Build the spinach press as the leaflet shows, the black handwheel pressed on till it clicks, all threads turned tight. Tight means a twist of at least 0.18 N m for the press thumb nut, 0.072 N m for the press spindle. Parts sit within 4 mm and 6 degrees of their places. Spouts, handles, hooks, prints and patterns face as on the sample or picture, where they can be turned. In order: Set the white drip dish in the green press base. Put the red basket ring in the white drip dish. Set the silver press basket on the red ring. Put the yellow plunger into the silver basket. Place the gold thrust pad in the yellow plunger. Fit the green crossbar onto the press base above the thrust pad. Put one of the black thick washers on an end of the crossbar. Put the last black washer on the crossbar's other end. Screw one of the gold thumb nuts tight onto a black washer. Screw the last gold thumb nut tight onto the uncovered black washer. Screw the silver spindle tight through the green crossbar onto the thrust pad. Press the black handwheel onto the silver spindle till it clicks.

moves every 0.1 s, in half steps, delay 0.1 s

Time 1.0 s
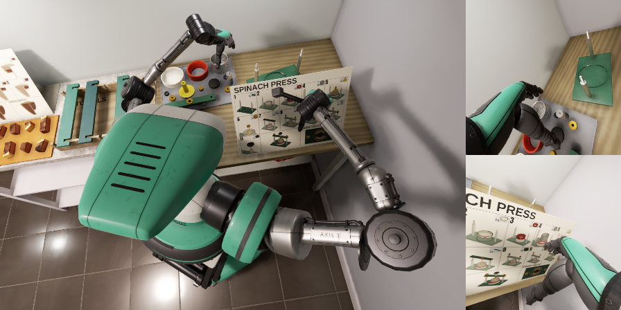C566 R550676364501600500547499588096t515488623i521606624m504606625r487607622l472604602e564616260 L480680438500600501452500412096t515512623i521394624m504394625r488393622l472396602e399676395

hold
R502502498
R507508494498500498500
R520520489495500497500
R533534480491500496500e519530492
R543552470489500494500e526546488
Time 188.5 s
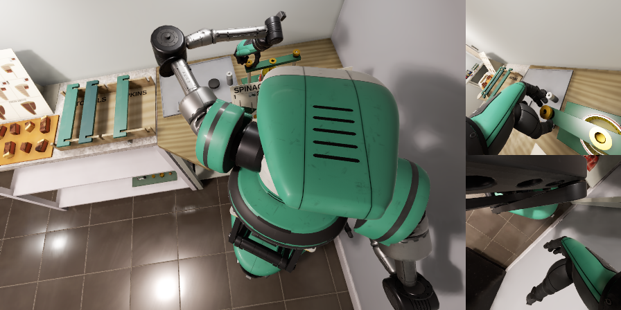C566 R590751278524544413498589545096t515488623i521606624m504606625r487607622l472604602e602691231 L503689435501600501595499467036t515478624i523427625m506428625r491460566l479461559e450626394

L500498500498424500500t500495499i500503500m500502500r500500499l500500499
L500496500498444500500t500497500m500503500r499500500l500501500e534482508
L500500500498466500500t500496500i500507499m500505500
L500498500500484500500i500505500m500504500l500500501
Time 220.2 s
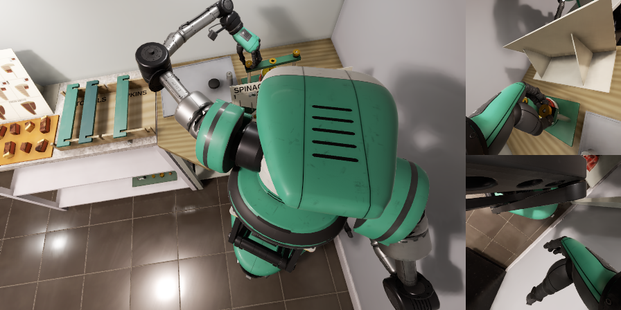C566 R590751278524544413498589545096t515488623i521606624m504606625r487607622l472604602e602691231 L503690435501600500420501560019t521470624i522434625m504437624r490459559l479460554e437632388

L497502496500524500500t495464483i499520493m501513494l500499498
Lt493467485i499519494m501511495r500499498
L497502494t492469486i499518494m500510496l500499499
Lt492471488i498515495m501509496r500499499
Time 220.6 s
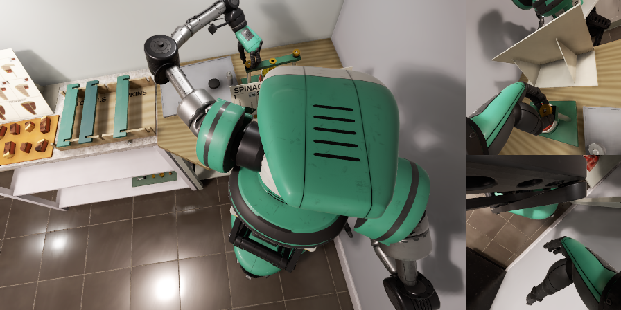C566 R590751278524544413498589545096t515488623i521606624m504606625r487607622l472604602e602691231 L503690435501600501429500571019t521470624i524434625m505437624r490459557l478459552e439631389

Lt496477491i498512496m501508497
Lt498490497i499505499m501504499
L499500496t502500500i500499500m500501500
Lt502501500m500499500r500501500
L497498496t501501500i500498500m500498500
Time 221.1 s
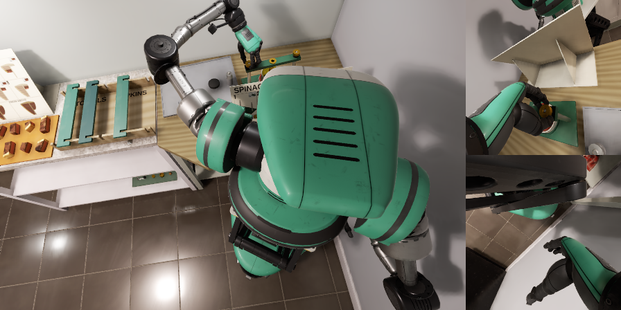C566 R590751278524544413498589545096t515488623i521606624m504606625r487607622l472604602e602691231 L503690435501600501429500571023t519473624i525433625m505436624r490458556l478458551e439631389

Lt501501500i500497500m500498500
Lt501503500i500495500m500496500r500500501l500500501
Lt498506500m501493500r500501504
Lt496505500i499498500m501492500l501502505
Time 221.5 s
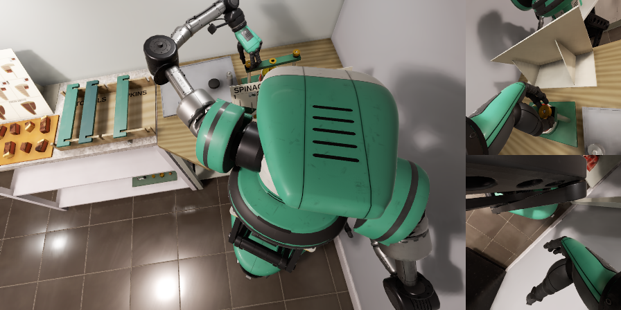C566 R590751278524544413498589545096t515488623i521606624m504606625r487607622l472604602e602691231 L502690435501600500429500571031t520476624i525429625m505431625r490459558l478458552e439631389

Lt496503500m501496500r500501507l500501503
L500490500m501500500
L500476500t498501500i500498500m501500500l501502503
L496466501500492500500m500500501r500500502l501502503
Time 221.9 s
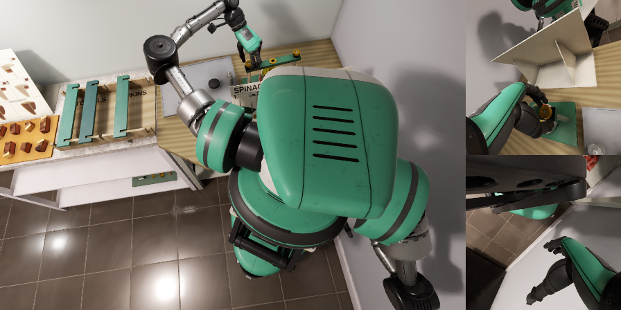C566 R590751278524544413498589545096t515488623i521606624m504606625r487607622l472604602e602691231 L502688435501600500430500571036t516479624i524428625m506427625r490460564l478460556e439631389

L492464503500480500500l501501504
L490470504500470500500r500500501l500500502
L490480504500464500500
L489488504498462500500
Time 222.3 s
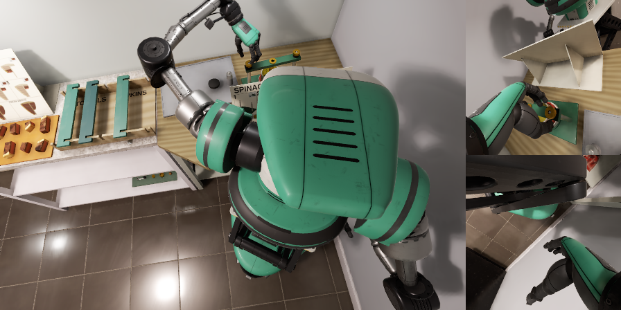C566 R590751278524544413498589545096t515488623i521606624m504606625r487607622l472604602e602691231 L501682436501600501417500556038t515479624i524426625m506427626r490460566l479461559e434631385

L487492506500460500500
L487496506500460500500
L487498504500462498500
L487500504500462498500
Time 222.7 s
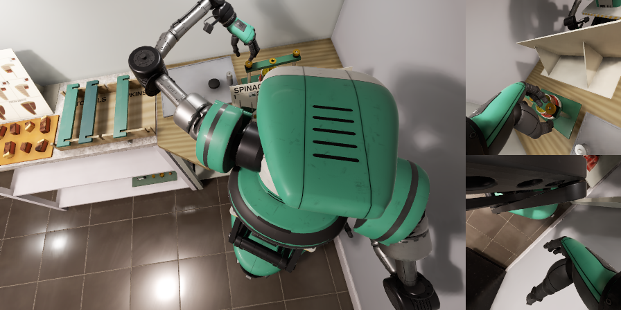C566 R590751278524544413498589545096t515488623i521606624m504606625r487607622l472604602e602691231 L498680437501600500405501530038t515479624i524426625m506427626r490460566l479461559e428634380

L485502507500462500500
L485504507500462500500
L487504506500460500500
L487506506500460500500
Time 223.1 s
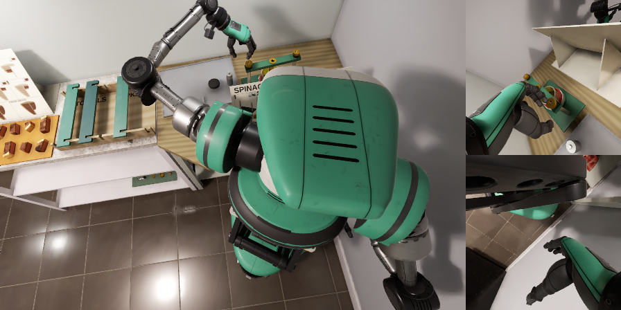C566 R590751278524544413498589545096t515488623i521606624m504606625r487607622l472604602e602691231 L495681438501600500400501502038t515479624i524426625m506427626r490460566l479461559e423638374

L487506506500462500500
L489508506500462500500
L489508506500462500500
L487508504500462500500
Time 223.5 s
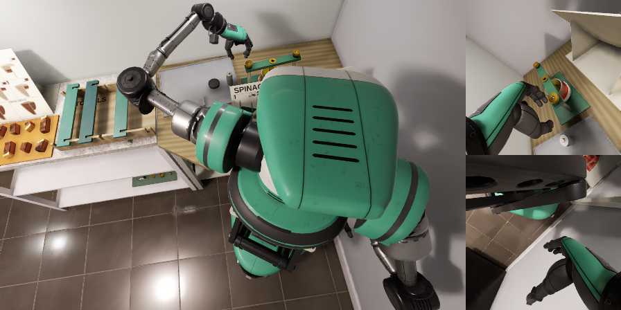C566 R590751278524544413498589545096t515488623i521606624m504606625r487607622l472604602e602691231 L492683439501600500403501474038t515479624i524426625m506427626r490460566l479461559e419642369

L487508504500460500500
L489510506500460500500
L489510506500462500500
L489510504498462500500e493516483
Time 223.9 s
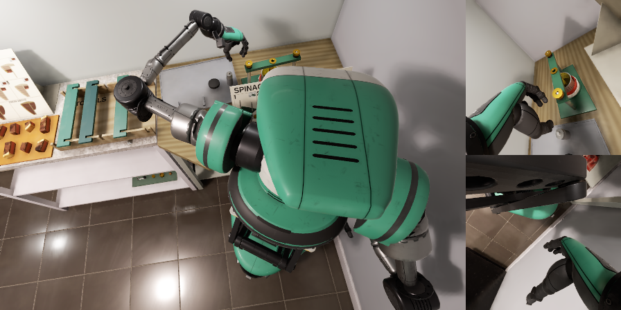C566 R590751278524544413498589545096t515488623i521606624m504606625r487607622l472604602e602691231 L490685440501600501414502448038t515479624i524426625m506427626r490460566l479461559e416645364

L489510504498460500500e495516485
L489510506500460500500e493514485
L491508506500462500500e496510489
L490512504500462500500
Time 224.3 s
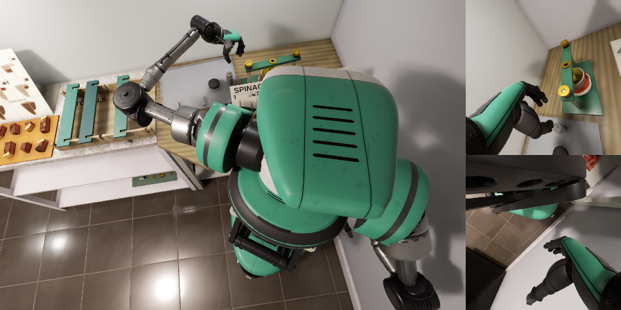C566 R590751278524544413498589545096t515488623i521606624m504606625r487607622l472604602e602691231 L488687441502600500432501426038t515479624i524426625m506427626r490460566l479461559e415648361

L491510506500460500500
L491512506500460500500
L490512504498460500500
L490512504498462500500
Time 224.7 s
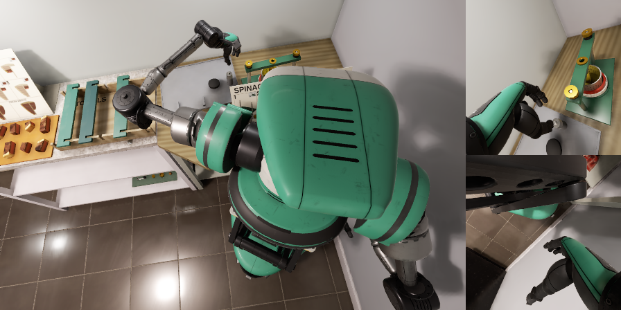C566 R590751278524544413498589545096t515488623i521606624m504606625r487607622l472604602e602691231 L486690442502600500456501410038t515479624i524426625m506427626r490460566l479461559e414648360

L492510503500462500500
L492512503500460500500
L492512503500460500500
L492514503500462500500
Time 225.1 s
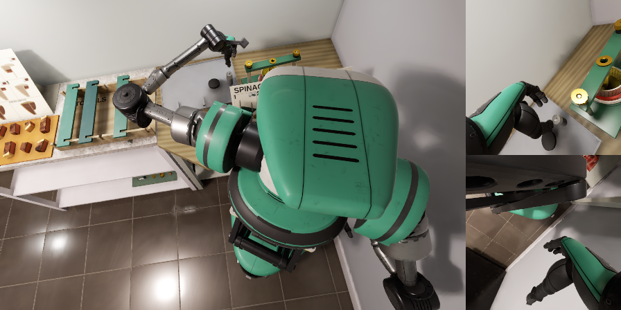C566 R590751278524544413498589545096t515488623i521606624m504606625r487607622l472604602e602691231 L484692443502600500483500401038t515479624i524426625m506427626r490460566l479461559e415647362

L493514505500462500500
L494514503498460500500
L494512503498460500500
L494512503500462500500
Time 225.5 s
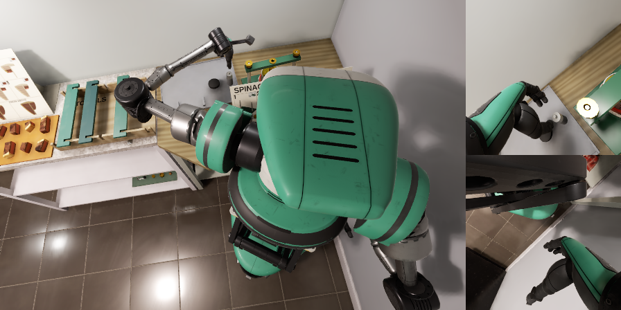C566 R590751278524544413498589545096t515488623i521606624m504606625r487607622l472604602e602691231 L482695444502600499511499401038t515479624i524426625m506427626r490460566l479461559e417645366

L494514503500462500500
L496516503498462500500
L496516503498462500500
L496524503498466500500
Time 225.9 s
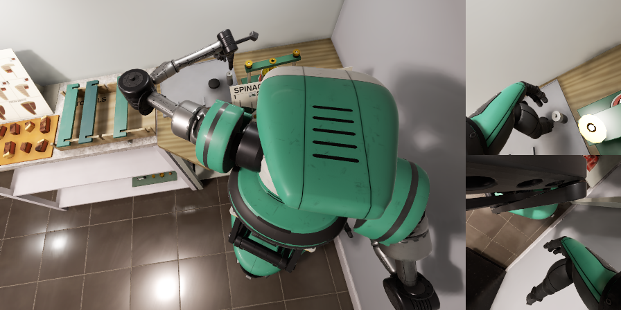C566 R590751278524544413498589545096t515488623i521606624m504606625r487607622l472604602e602691231 L481698444502600499538499408038t515479624i524426625m506427626r490460566l479461559e420642371

L496534503500474500500
L496536501500484500500
L496534501
L498522500
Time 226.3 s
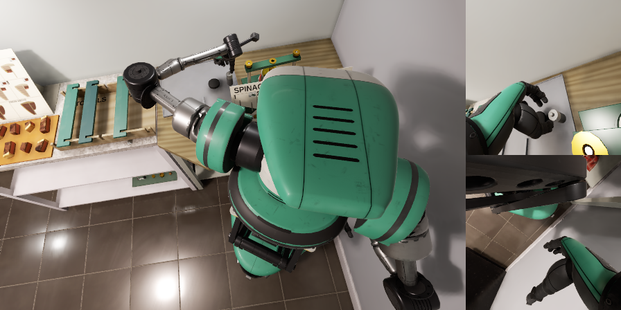C566 R590751278524544413498589545096t515488623i521606624m504606625r487607622l472604602e602691231 L481705445502600499550498413038t515479624i524426625m506427626r490460566l479461559e423641374

hold
hold
hold
L502506498500502502500
L502516498501502504500
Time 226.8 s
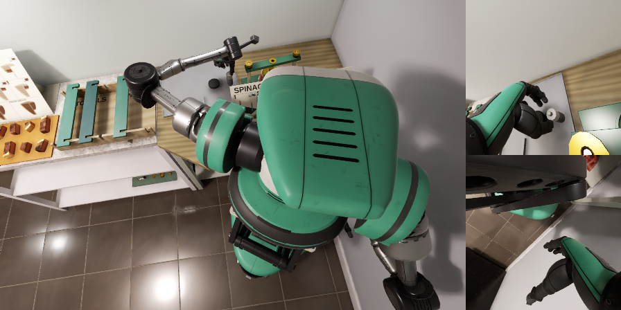C566 R590751278524544413498589545096t515488623i521606624m504606625r487607622l472604602e602691231 L480707444502600499549499413038t515479624i524426625m506427626r490460566l479461559e423641375

L502528498
L502536500500500502500t500497500i500502500m500503500
L500534500t500495500i500508500m500505500
L500524502i500510500m500505500
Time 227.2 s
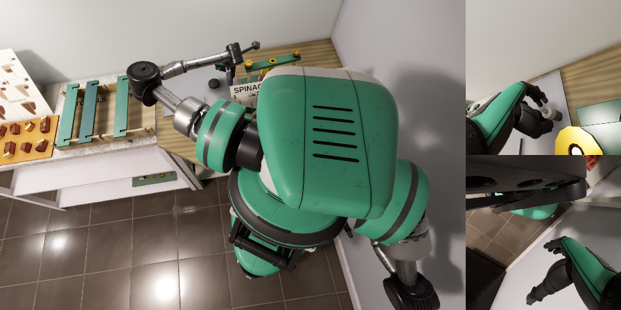C566 R590751278524544413498589545096t515488623i521606624m504606625r487607622l472604602e602691231 L481714444500600499549500413033t515477624i524429625m506429626r490460566l479461559e424642377

L500512500t500496500i500504500m500505500
L500504500t500496500i500503500m500505500
hold
Lt500497499m500502499
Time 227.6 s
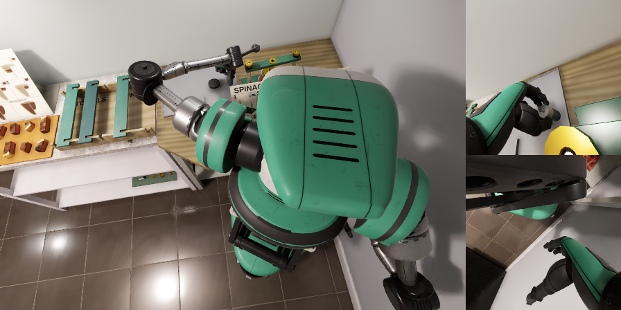C566 R590751278524544413498589545096t515488623i521606624m504606625r487607622l472604602e602691231 L481715444500600500549500413024t515473624i524435625m506434626r490460566l479461559e425642377

Lt501490498i499505499m500505498r500499498l500499499
Lt501483495i498508498m500508497r500500497l501500497
Lt502482494i498509497m500509496l501499497
Lt501481494i499510497m500510496r500500497
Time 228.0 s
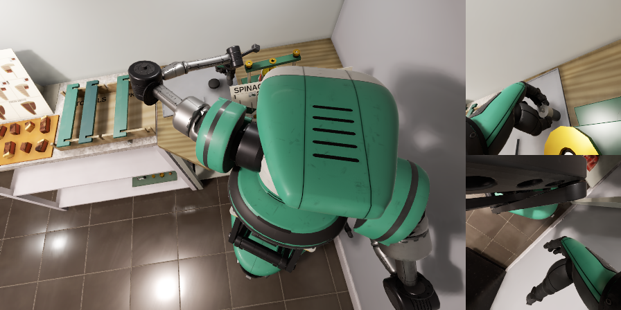C566 R590751278524544413498589545096t515488623i521606624m504606625r487607622l472604602e602691231 L481716444500600500549500413021t515471624i523436625m506435625r490460563l479461557e425642377

L500496500t501483495m500509497r500500497l501500498
L500484500l500500498
L500468500r500500497l500500498
L500442498t501485496i498508498m500508497l500500498
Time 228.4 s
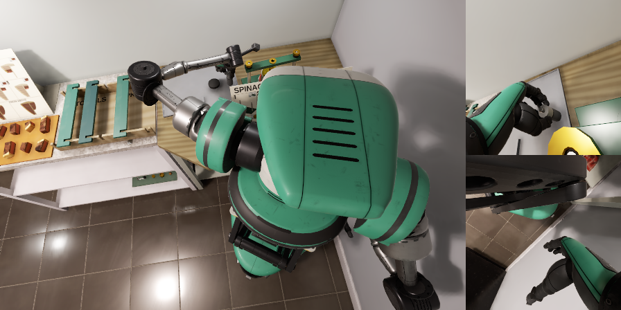C566 R590751278524544413498589545096t515488623i521606624m504606625r487607622l472604602e602691231 L481713444500600500549500413020t515471624i524436625m506436625r491460560l479461554e424642376

L502418498t501486496m500507497r500499497l500499498
L508398497t501487496i499507498l500499498
L516392497498496500500t501488497i499506498m499506498
L524402498498482500500t501489497r499499499l500499499
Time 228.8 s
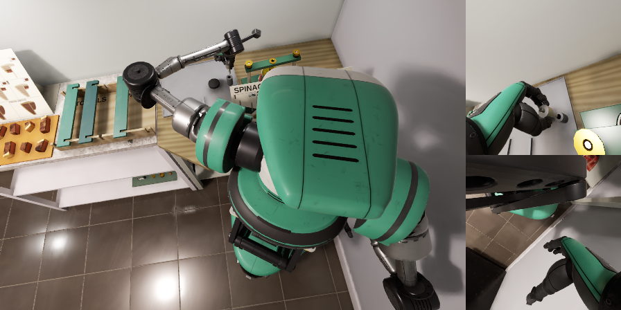C566 R590751278524544413498589545096t515488623i521606624m504606625r487607622l472604602e602691231 L482696444500600500549500413021t515472624i524436625m507436625r491459558l479460552e423641375

L534416496500468500500m500505498r499499499
L544430496500462500500l500499499
L552440495500460500500r500499499e564452552
L560450494500460500500e572450550
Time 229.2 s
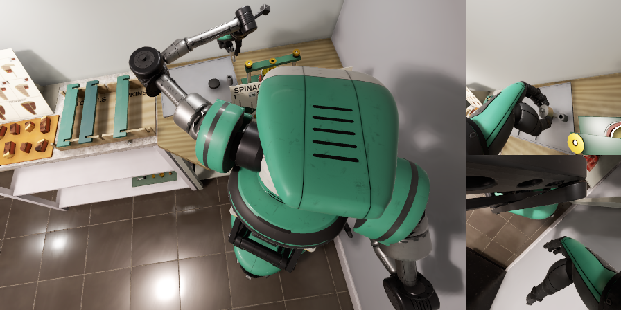C566 R590751278524544413498589545096t515488623i521606624m504606625r487607622l472604602e602691231 L490678443500600500570499429021t515472624i524436625m507436625r490458556l478458551e433632384

L564456495500462500500e579452547
L568464494498462500500e584454542
L572470494498460500500e589448533
L574478493500460500500t501488497m499506498r500499500e596442524
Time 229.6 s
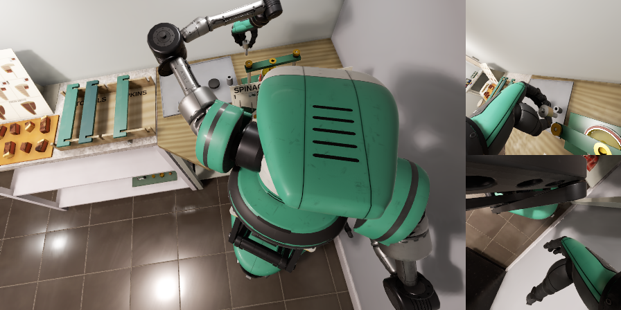C566 R590751278524544413498589545096t515488623i521606624m504606625r487607622l472604602e602691231 L504670442500600499588499452021t515472624i524436625m507436625r490458556l478458551e451621393

L576482493500462500500e596446516
L576490493500462500500e599456511
L574502493500462500500e598466505
L564522495500464500500e588482503
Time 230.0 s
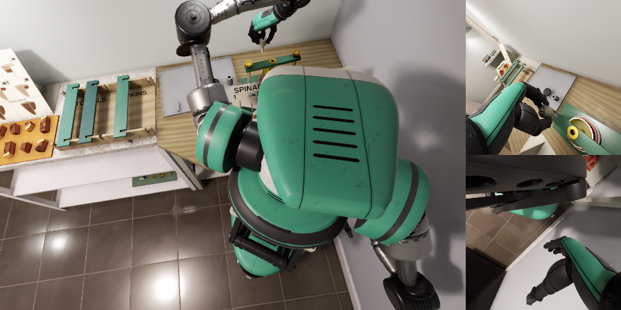C566 R590751278524544413498589545096t515488623i521606624m504606625r487607622l472604602e602691231 L520669441500600500598500479021t515472624i524436625m506436625r490457556l478458551e472612396

L550538495500470498500e566504507
L528542497500482498500
L508536501
L500520500
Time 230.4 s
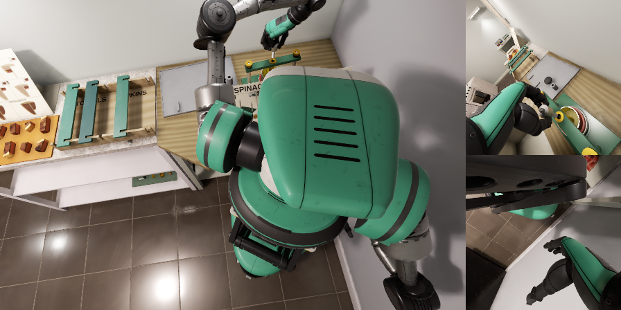C566 R590751278524544413498589545096t515488623i521606624m504606625r487607622l472604602e602691231 L527676441501600500600499494021t515472624i524436625m506436625r490457556l478458551e481614397

hold
hold
hold
L500502500
L500506502502500502500
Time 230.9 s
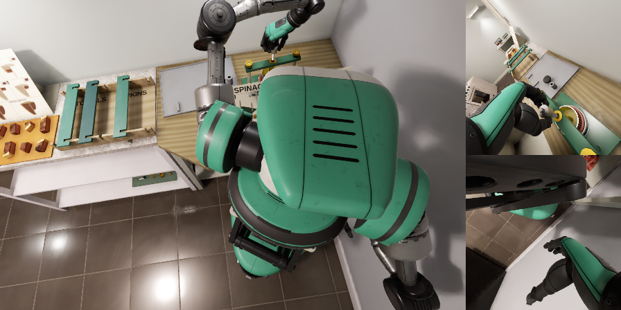C566 R590751278524544413498589545096t515488623i521606624m504606625r487607622l472604602e602691231 L527677441501600500600499493021t515472624i524436625m506436625r490457556l478458551e481614398

L500510500
L500510500
hold
L500502500
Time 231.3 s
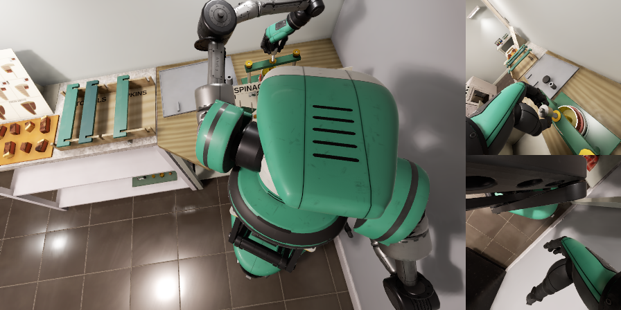C566 R590751278524544413498589545096t515488623i521606624m504606625r487607622l472604602e602691231 L527679441500600501600500493021t515472624i524436625m506436625r490457556l478458551e481615398

hold
hold
L500500500498514500500
L500500502500532500500
L500500502500556500500
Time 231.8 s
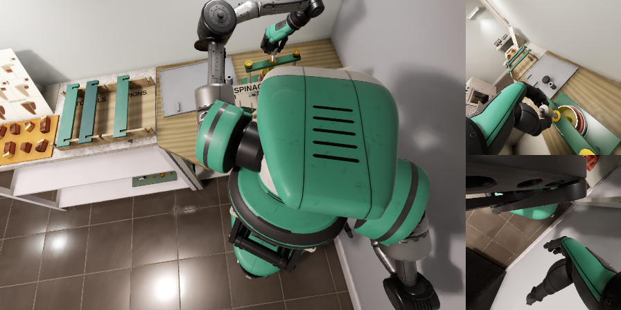C566 R590751278524544413498589545096t515488623i521606624m504606625r487607622l472604602e602691231 L527679441500600500599500487021t515472624i524436625m506436625r490457556l478458551e480614398

L500500500500574500500e451482488
L500502500500592500500
L500502500502604500500e420490481
L500502500502610500500t500487497
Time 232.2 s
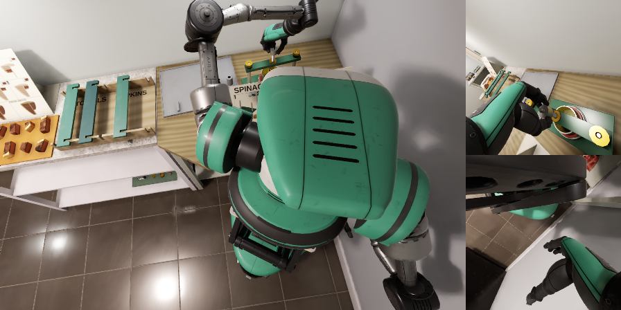C566 R590751278524544413498589545096t515488623i521606624m504606625r487607622l472604602e602691231 L528680441500600500576500434021t515472624i523436625m506436625r490457556l478458551e466612395

L502502500500610500500e395530480
L500502500500610502500
L500502500500610502500
L500502498500606500500
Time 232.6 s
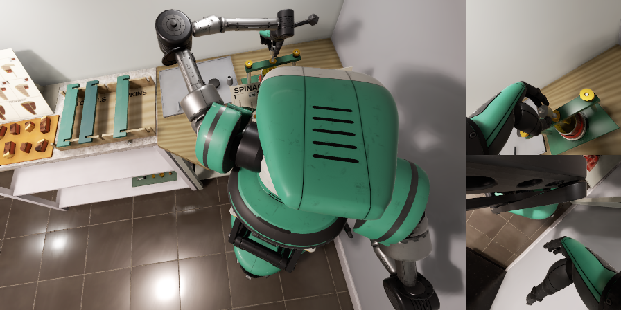C566 R590751278524544413498589545096t515488623i521606624m504606625r487607622l472604602e602691231 L528680440500600500505500400021t514472624i523436625m506436625r490457556l478458551e446619390

L500502498500602500500t501489497
L500502498500594500500e453534476
L500502500500588500500
L500502500498582500500
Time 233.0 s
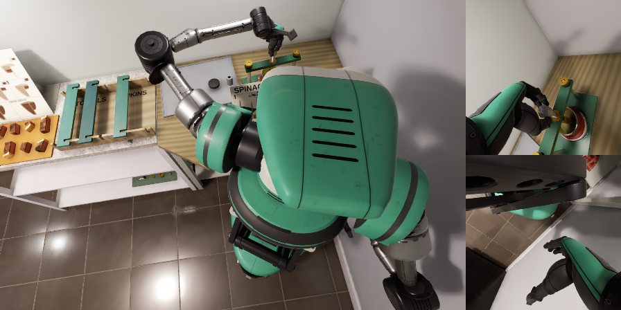C566 R590751278524544413498589545096t515488623i521606624m504606625r487607622l472604602e602691231 L528680440500600501438500421021t514472624i524436625m506436625r490457556l478458551e435627385

L500502498498580500500
L500502498500580500500t501488497
L498502498500584500500e519506517
L498502498500590500500
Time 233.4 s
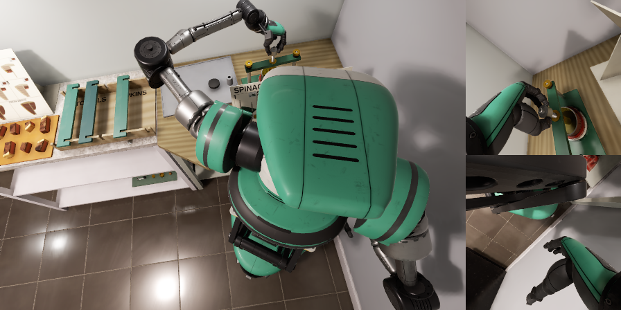C566 R590751278524544413498589545096t515488623i521606624m504606625r487607622l472604602e602691231 L527681440500600501405500467021t514472624i523436625m506436625r490457556l478458551e436630387

L498502498500596500500
L498502500500604498500e569506545
L498502500500610500500
L500502500500612500500e599500546
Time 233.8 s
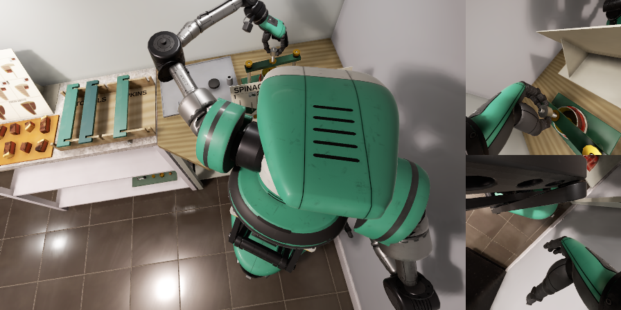C566 R590751278524544413498589545096t515488623i521606624m504606625r487607622l472604602e603691231 L527681441500600500407500537021t514471624i524436625m506435625r490457556l478458551e450631395

L500502500500610500500
L498502500500598500500
L498502500500584502500e584502518
L498500498500562502500e563492509
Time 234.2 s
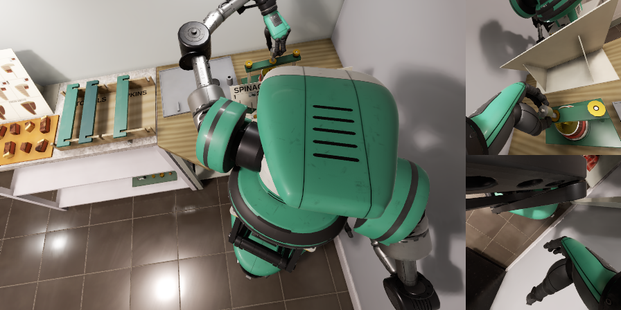C566 R590751278524544413498589545096t515488623i521606624m504606625r487607622l472604602e602691231 L527681441501600500456500590021t514471624i524436625m506435625r490457556l478458551e469632402

L500500498500542502500t501491498i500505499m500504498
L498500500500522502500t500497500i500501500m500501500
L498498500t500500499i500499500m500499500
Lt500501500i500498500m500498500
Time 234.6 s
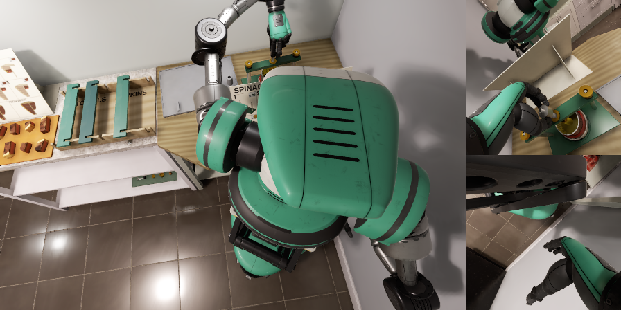C566 R590751278524544413498589545096t515488623i521606624m504606625r487607622l472604602e602691231 L527681441500600500482500598022t514473624i524436625m505435626r490457556l478458551e475631402

Lt500501500i500498500m500498500
Lt500502500i500497500m500497500
Lt500505500i500494500m500494500r500501501l500501501
Lt501506500i500493500m500493500r500500503
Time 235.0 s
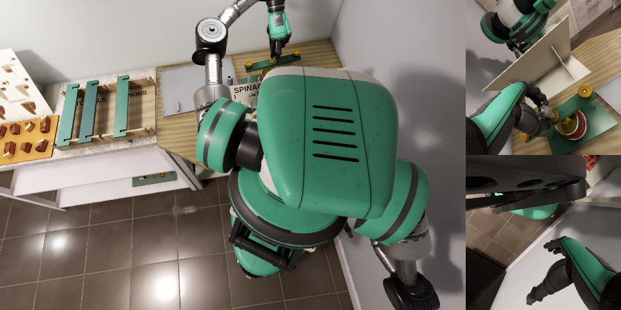C566 R590751278524544413498589545096t515488623i521606624m504606625r487607622l472604602e602691231 L527681441500600500482500598029t514476624i524432625m505431626r490457556l478459551e475631402

Lr500501504l500502505
Lm501498500l500501504
L500500500502498500500r500503504l501502504
L502500500500484500500r500502504l501501504
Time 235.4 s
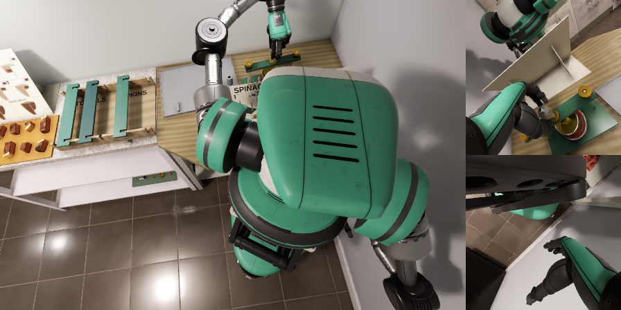C566 R590751278524544413498589545096t515488623i521606624m504606625r487607622l472604602e602691231 L527681441500600501481499598038t515480624i524427625m506426626r490459561l478461556e475631402

L502498500500468500500l501500504e473496497
L502500500500446500500r500500502
L500500500500426500500r500500502e427494486
L498500500500406498500
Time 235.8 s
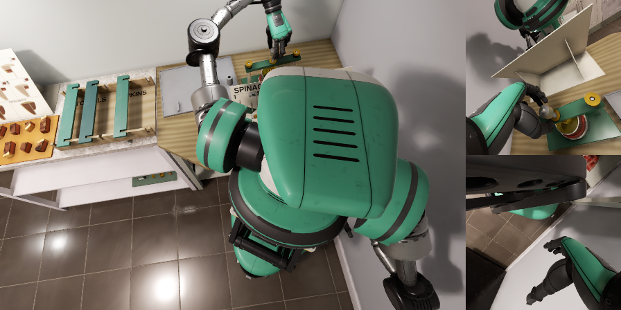C566 R590751278524544413498589545096t515488623i521606624m504606625r487607622l472604602e603691231 L527682441499600500447499585039t515480624i524427625m506426626r490460565l479461559e465630401

L498498498500394498500e395496466
L498500498500390500500r500500501
L500498498502390500500e406492451
L502500498502394498500
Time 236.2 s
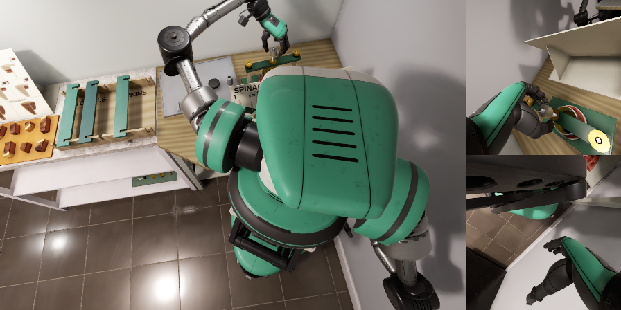C566 R590751278524544413498589545096t515488623i521606624m504606625r487607622l472604602e602691231 L527682441499600500403499524039t515480624i524427625m506426626r490460566l479461560e445629392

L502498498502400498500
L500500500500408500500
L500498500500416500500
L502498500502420498500
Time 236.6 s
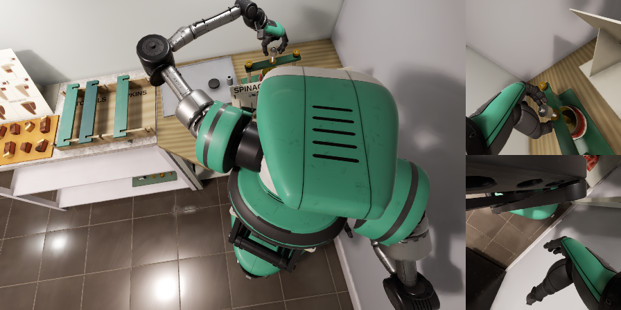C566 R590751278524544413498589545096t515488623i521606624m504606625r487607622l472604602e602691231 L527681440499600500409499458039t515480624i524427625m506426626r490460566l479461560e435628385

L502498500502420498500
L502500500500418500500e505494503
L500500500500414500500
L500500502500406500500
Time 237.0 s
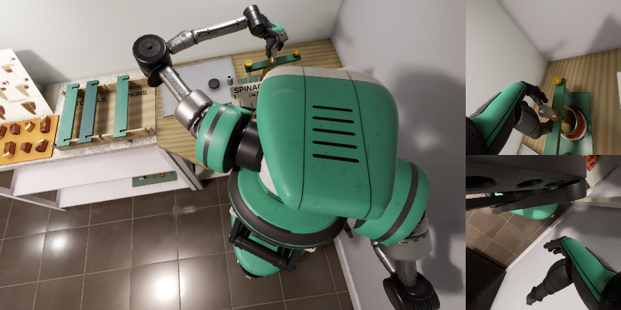C566 R590751278524544413498589545096t515488623i521606624m504606625r487607622l472604602e602691231 L527681440500600500447500415039t515480624i524427625m506426626r490460566l479461560e436626386

L502498502502400500500
L502498502500394500500e577458535
L500500500500390500500
L500500500500388502500
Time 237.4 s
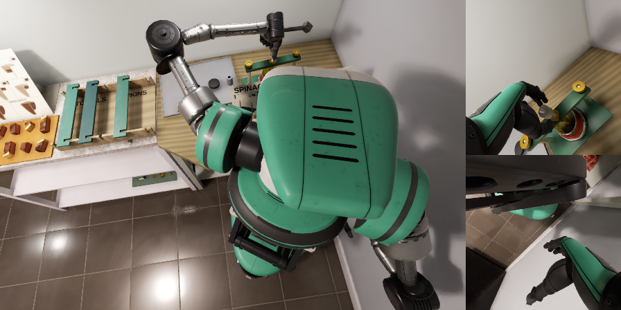C566 R590751278524544413498589545096t515488623i521606624m504606625r487607622l472604602e602691231 L527681440501600500519500402039t515480624i524427625m506426626r490460566l479461560e450619392

L500500500498388502500t500497500i500502500m500503500e607478532
L500500500498388500500t500496500
L500500500498390500500t500498500
L502502498496402501500t500496499i500502500m500502499e582502514
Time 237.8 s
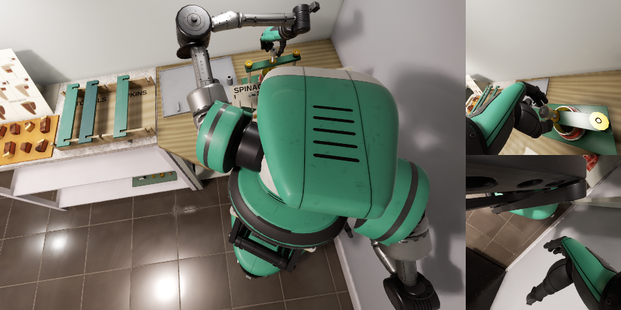C566 R590751278524544413498589545096t515488623i521606624m504606625r487607622l472604602e603691231 L527681441501600501584500446033t515477624i524428625m506429626r490460566l479461560e470617398

L502500498498416500500t500498500i500502500m500503500e570490504
L500498500500438500500t500496500i500505500m500505500
L500500500498458500500
L500500500498480500500t500497500i500504500m500503500
